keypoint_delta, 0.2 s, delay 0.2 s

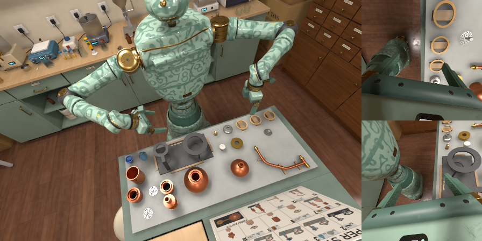R -194 633 430, 62 67 40, 54 1 -84, 110. L 268 700 542, 0 100 -1, 6 -1 -100, 110. Base. Camera 804, -11 83 55, 99 13 0

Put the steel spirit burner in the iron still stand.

R500500500 L500500500 B498484382
